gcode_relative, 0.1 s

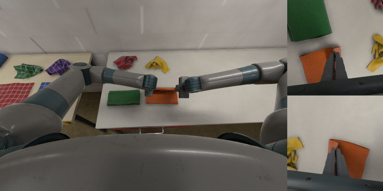R 510 -248 900, 44 -1 -90, -90 2 -44, 4. L 520 -34 900, 43 -1 -90, 90 -2 43, 4. Base. Head 0 62. Camera 120 -2 1546, 47 0 -88, 0 -100 0

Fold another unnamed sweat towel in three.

T1 G91 G1 X-9.4 Y0.0 Z-6.1 A0.1 B-1.4 C-0.1 S1.4
T2 G91 G1 X-8.8 Y0.6 Z-5.5 A0.0 B-1.4 C0.0 S0.0
